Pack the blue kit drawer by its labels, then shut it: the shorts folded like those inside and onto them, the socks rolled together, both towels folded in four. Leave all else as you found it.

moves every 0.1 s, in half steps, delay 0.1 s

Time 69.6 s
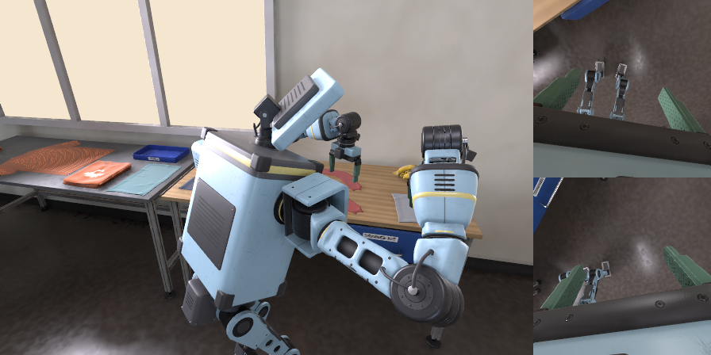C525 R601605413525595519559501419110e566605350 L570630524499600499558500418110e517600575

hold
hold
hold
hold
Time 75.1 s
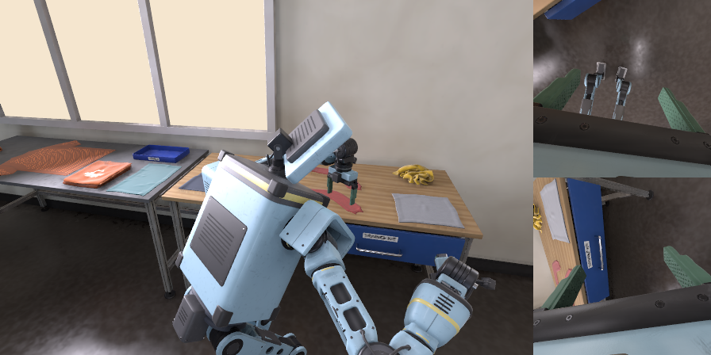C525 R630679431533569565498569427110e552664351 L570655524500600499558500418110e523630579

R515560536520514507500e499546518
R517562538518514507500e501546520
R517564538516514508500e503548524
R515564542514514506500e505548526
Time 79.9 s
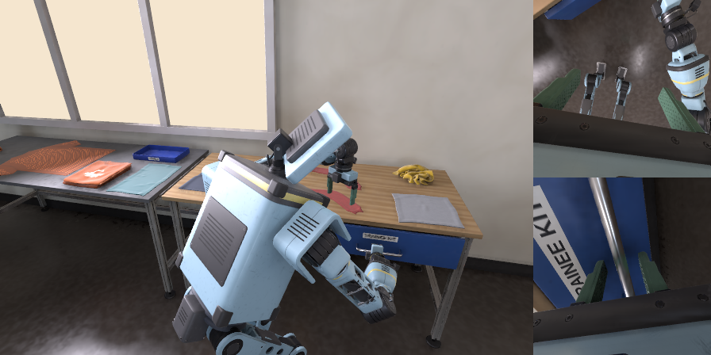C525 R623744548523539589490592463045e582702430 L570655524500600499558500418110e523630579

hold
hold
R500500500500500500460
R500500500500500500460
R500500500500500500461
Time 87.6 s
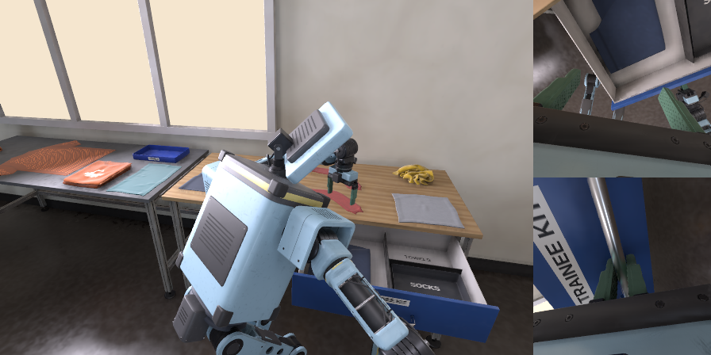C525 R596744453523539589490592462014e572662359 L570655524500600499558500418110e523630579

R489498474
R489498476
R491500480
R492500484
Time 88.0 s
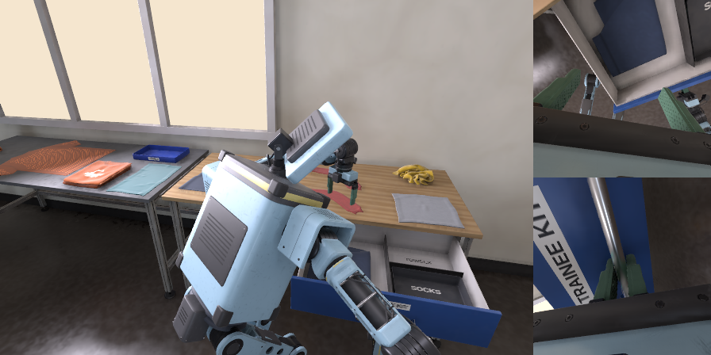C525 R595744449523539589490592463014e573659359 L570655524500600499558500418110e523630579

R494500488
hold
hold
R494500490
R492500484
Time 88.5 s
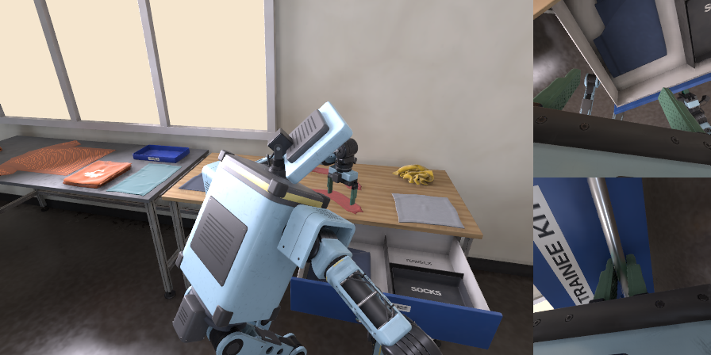C525 R595744448523539589490592463014e573658359 L570655524500600499558500418110e523630579

R489500478
R489500474
R489500472
R489500474
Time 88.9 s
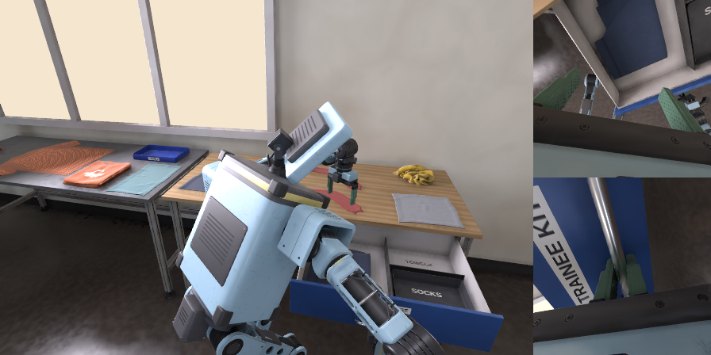C525 R594744445523539589490592463014e573657358 L570655524500600499558500418110e523630579

R489500478
R491500482
R492500488
hold
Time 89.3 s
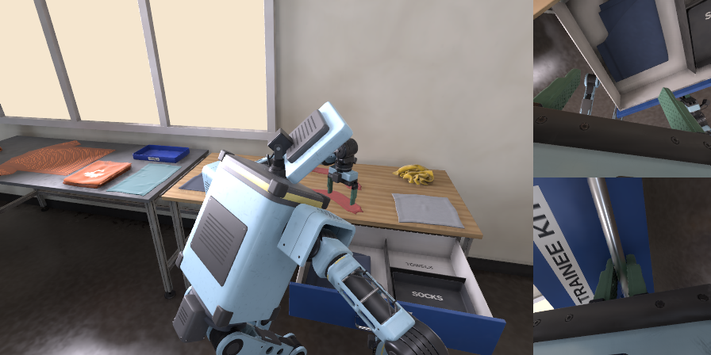C525 R593744441523539589490592463014e574654358 L570655524500600499558500418110e523630579

R494500494
hold
R494500494500500500531
L494500500e496492504
L490502502498500502495e492486508
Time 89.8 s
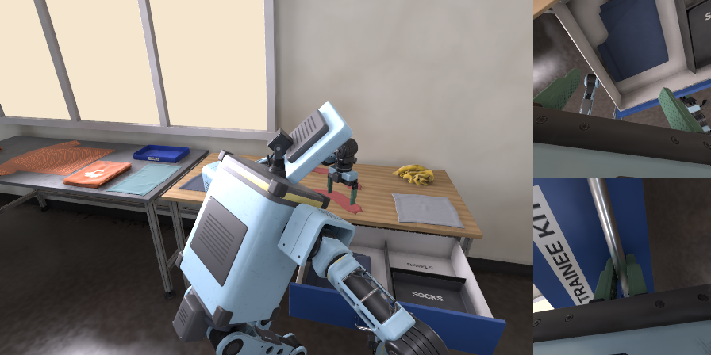C525 R593744441523538589490592463028e574654358 L570655524500600499558500418110e523630579

L488506504e490492512
R500500496 L488508504498500502496e490494512
R493490476 L484508502498500504500e488490512
R489482456 L482504503496500504494e486490514
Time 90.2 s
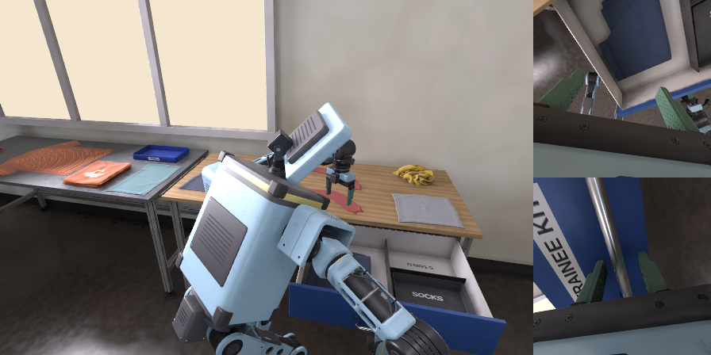C525 R592743440523538589490592463045e575652358 L567657525498600498558500418101e520627582

R484480444 L478510505496500506500e486498516
R484472446 L476512507496500506494e486500516
R491448464494500502500 L476508505496500506500e484494516
R495426482490500502504 L474510505496500506494e483496519
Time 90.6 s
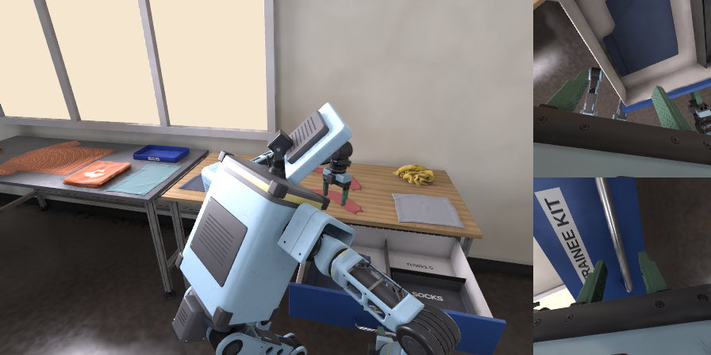C525 R589737428523540589490592462045e583638363 L562659526494600495558500418089e517627586

R500416494488500502500 L472514507494500508500e483498519
R504416502488500504500 L472514507494500508494e482494517
R512416512488500504500e536394577 L474510507496500506500e482494517
R517418520488498504500e524398583 L474510505496500506494e484498516
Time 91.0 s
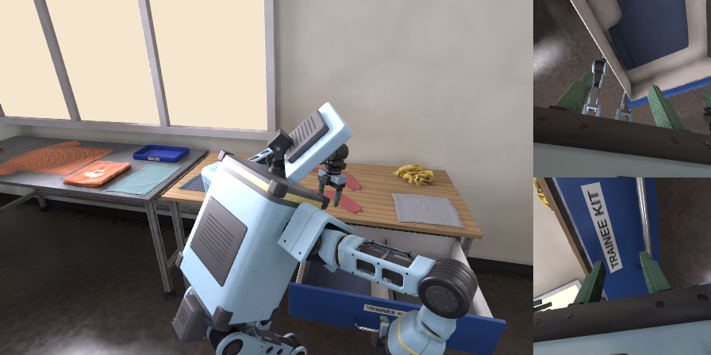C525 R590719427522549584487587453049e594614378 L556661527489599492558500418077e513626589

R521422527490498502500e510400582 L474512505496500506500e484504514
R525424535490500502500 L474510505494500506494
R527432545488500504500e476406563 L474512505494500506500
R529438551488500504500e451410531 L474512507496500506495
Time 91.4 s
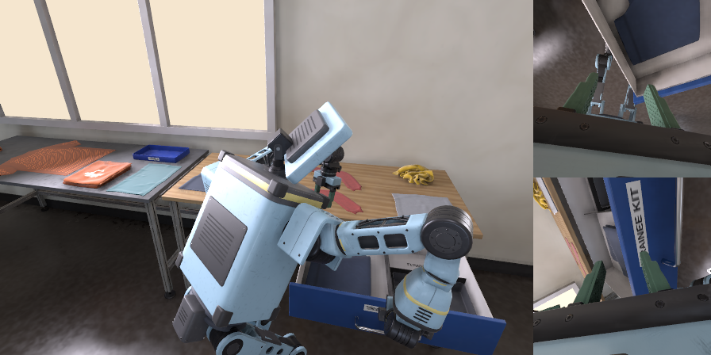C525 R595702434521557579485582445049e593592395 L551664528484598488558499418065e509627593

R534444557488500502500e438424504 L474510507496500506500
R534450561488500502500e438442490 L476510505496500506495
R534456563488500502500e447462482 L478508503496500506500
R532464565490500502500e461482475 L480508503496500506497
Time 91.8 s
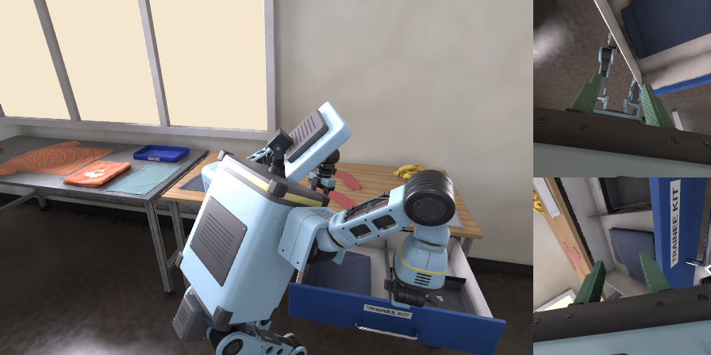C525 R602690447519565573483576437049e580579394 L545666530480597485558500418055e506630596

R530472559490500502500e479498473 L484508504498500504500
R525478551492500502504e493508476 L486508504498500504500
R519484541494500502500e501514478 L490504502
R513490532e503516482 L492504500498500502500
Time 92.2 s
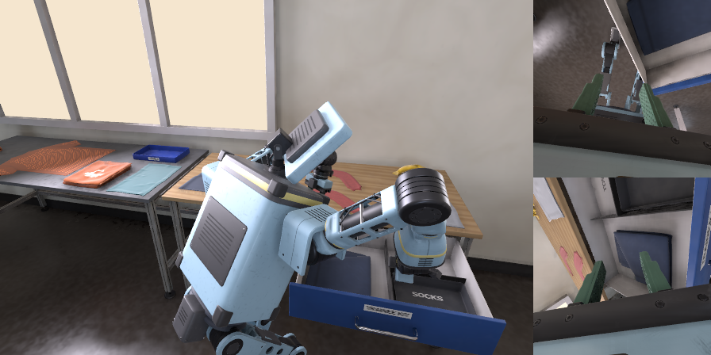C525 R608685459518571569481571432053e577580389 L542668530477596483558500419052e504632597

R507494518498500500497e502510490 L494502500
L498500500500500500503
R500500500
L500500500
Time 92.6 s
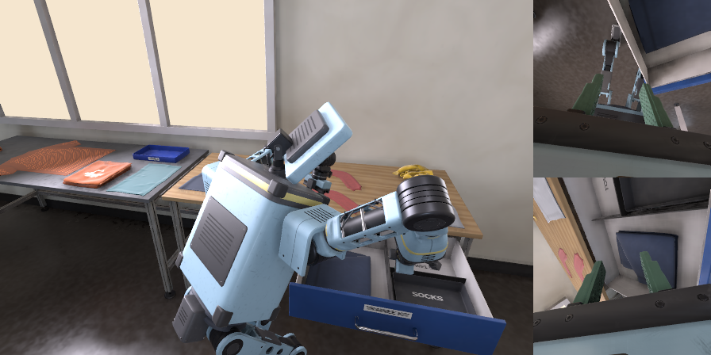C525 R609684463518572567481570431050e578581388 L541668530476596483558500419052e504632597

hold
L500500500500500500503
L500500500500500500495
hold
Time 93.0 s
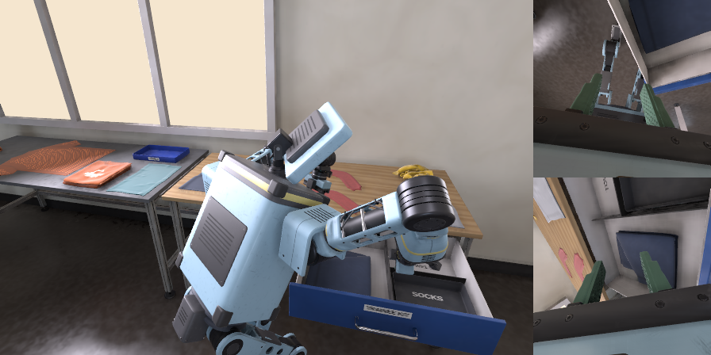C525 R609684463518572567481570431050e578581388 L541668530476596483558500419055e504632597

hold
hold
hold
R500502498
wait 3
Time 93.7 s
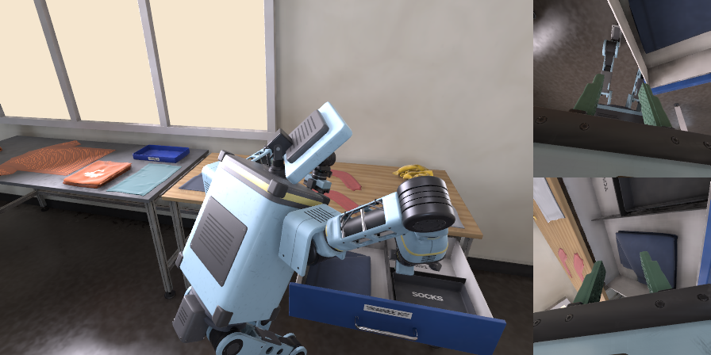C525 R609684462518572567481570431050e578581388 L541668530476596483558500419050e504632597

hold
R502500498
R506498496500502498500
R512498492500502496500e495510478
R514498490498504496500e493512474 L500500500
R518496487498504496500e489514472
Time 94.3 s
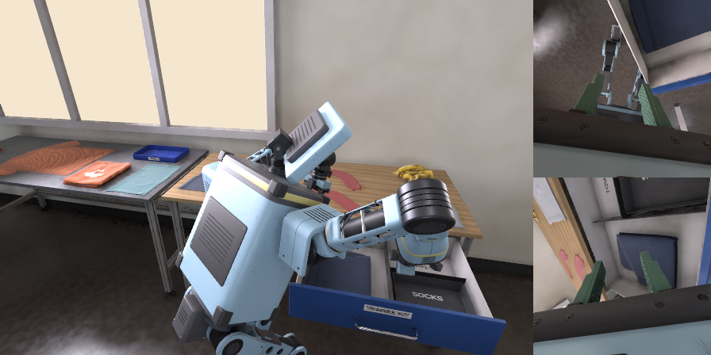C525 R610684461519571567482570431050e577582386 L541668530476596483558500419050e504632597

R520496483500504494500e487518466
R521496481500506494500e487522462
R523498479498508494500e487528458
R525500479498508494500e489534452
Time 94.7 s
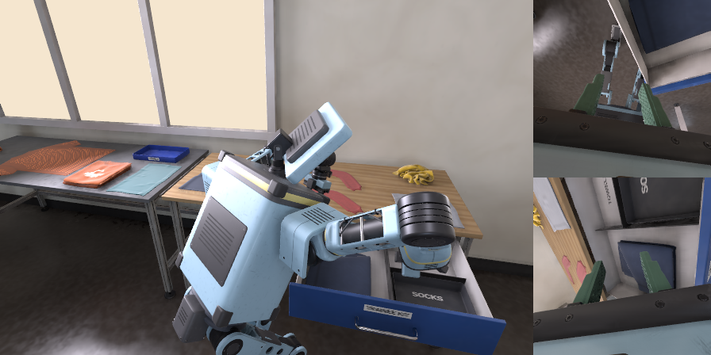C525 R615683457526571566482570431050e574588376 L541668530476596483558500419050e504632597

R523500481498506494500e487540452
R521502481498504494500e489546454
R522504483498504496500e491552456
R520506487496504498500e493558458
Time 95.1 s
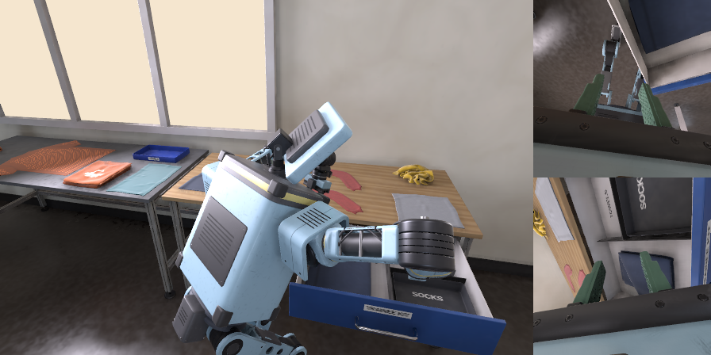C525 R620683453531571563482570431050e572598366 L541668530476596483558500419050e504632597

R516510494496502498500e497564462
R514510500496498498500e501568468
R510512508496496500500e507570476
R506514516496494500500e514572484
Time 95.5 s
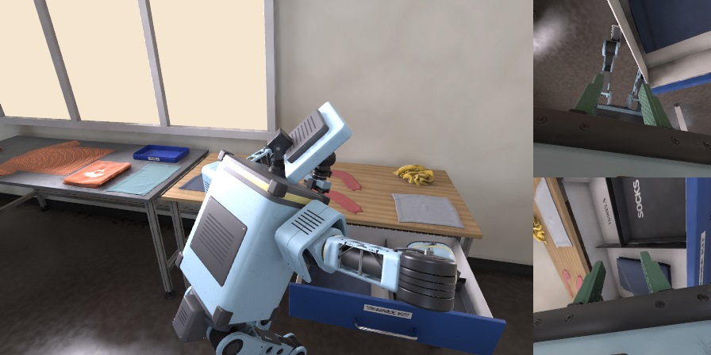C525 R624685452532572561482568429050e572613359 L541668530476596483558500419050e504632597

R505512522496492500500e518574489
R501510528494488500500e524572499
R497510536492484500500e532568511
R495508542492482498500e537564519
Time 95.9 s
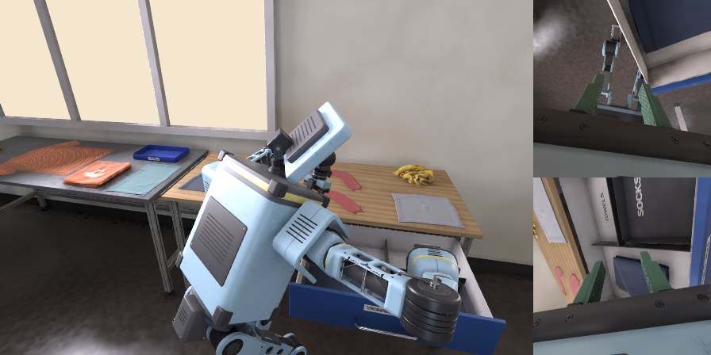C525 R624688457528574561487566426050e575625358 L541668530476596483558500419050e504632597

R495502546490480498500
R491496550488476496500
R490492552488474494500e547544539
R487488550486474494500e547532545
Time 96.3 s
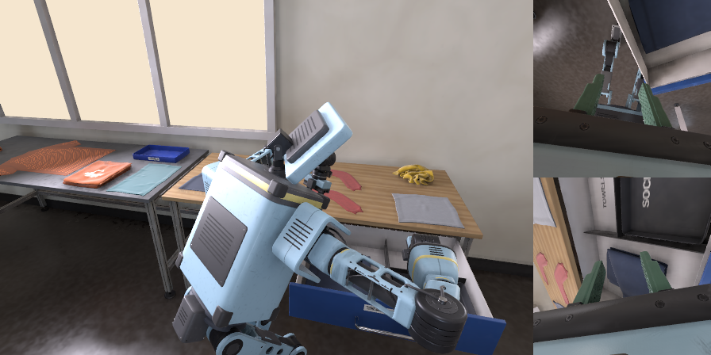C525 R623689468519579558503559419050e587640366 L541668530476596483558500419050e504632597

R487482550486472492500e547520551
R487480548484472490500e548514557
R487476544482474489500e546504559
R489474538482474487500e542494559
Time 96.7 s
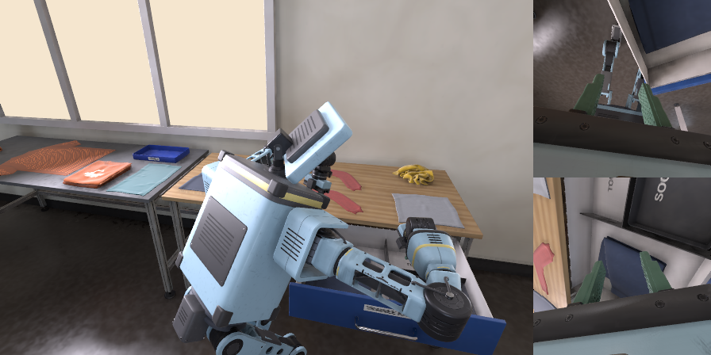C525 R620685479512585551524548415050e597643378 L541668530476596483558500419050e504632597

R491472534482474485500e538490557
R491470530482476485500e534486557
R491468526482478485500e530480555
R493468522482480485500e525476551
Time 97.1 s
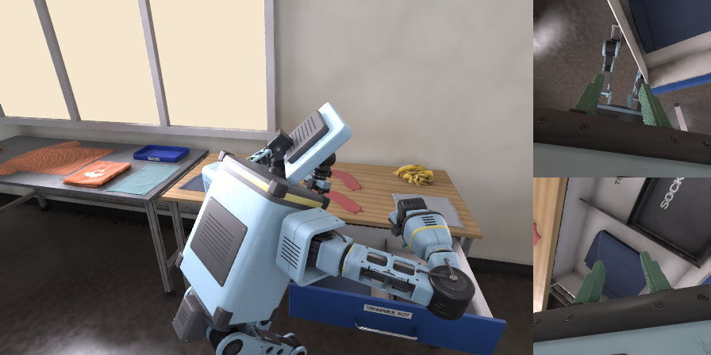C525 R618678487513590541545531416050e605640390 L541668530476596483558500419050e504632597

R495470520482482485500e521472547
R496470516484484486500e517472542
R496472512484486486500e513470536
R496474508486488488500
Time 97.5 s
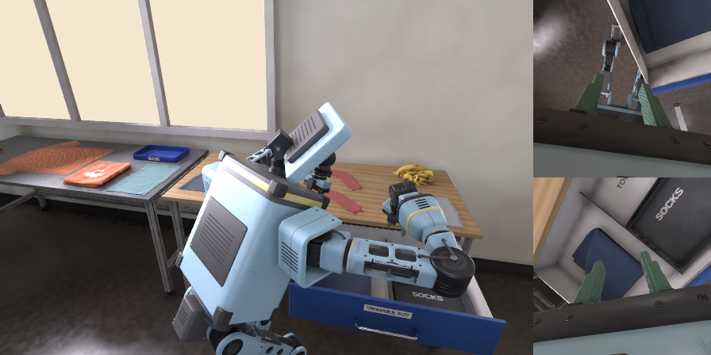C525 R617672491518593532557517420050e608635398 L541668530476596483558500419050e504632597

R498474508490490488500
R498484504490492490500
R500486504492494492500e504484516
R500490504494498496500e502484512
